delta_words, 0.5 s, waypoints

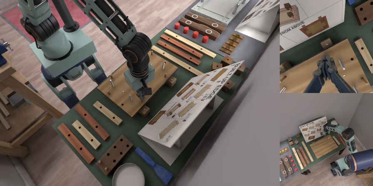R -22 594 318, 1 100 -1, -82 0 -57, 0. Base. Camera 706, -4 87 49, 100 5 0

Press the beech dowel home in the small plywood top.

R down 18 tipaway 0 open 1 B500500500
